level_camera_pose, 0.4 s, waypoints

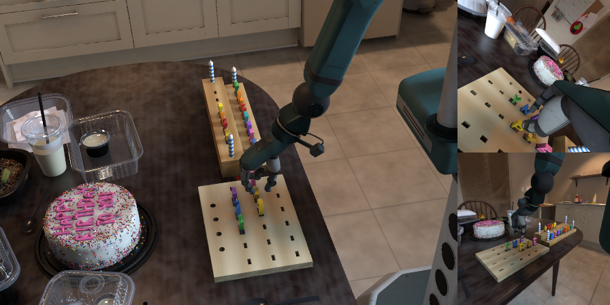R 17 912 986, 0 100 1, -99 0 -16, 9, tips 15 29 125, 15 64 125, 7 44 74. Base. Camera 1016, -4 63 77, 100 6 0
R504728496500600501401500484009t500500500i500500500m500500500 B500500500

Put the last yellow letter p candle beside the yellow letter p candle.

R505742497500600501401500485010
